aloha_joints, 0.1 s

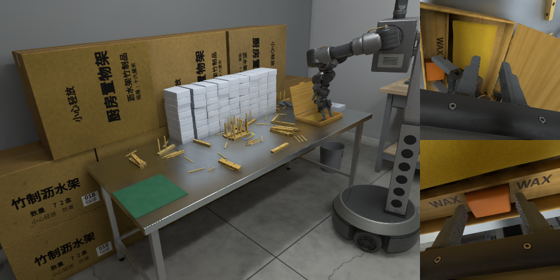R joints 68 10 -125 69 -51 16 -8, 411 -124 802, -38 13 -92, -34 -94 0, 68. L joints 76 -1 -109 95 -63 -42 71, 490 -40 944, 42 -16 -89, 84 -30 45, 28. Torso joints 899. Base. Camera -90 2067 1549, 55 -74 -39, -82 -57 -7
[1.320, -0.014, -1.908, 1.650, -1.091, -0.726, 1.239, 0.26, 1.194, 0.175, -2.174, 1.209, -0.882, 0.276, -0.132, 0.62, 0.899, 0.000, 0.000, 0.000]

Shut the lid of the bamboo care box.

[1.343, 0.000, -1.865, 1.626, -1.007, -0.662, 1.131, 0.36, 1.239, 0.217, -2.146, 1.320, -0.909, 0.245, -0.090, 0.62, 0.899, 0.000, 0.000, 0.000]
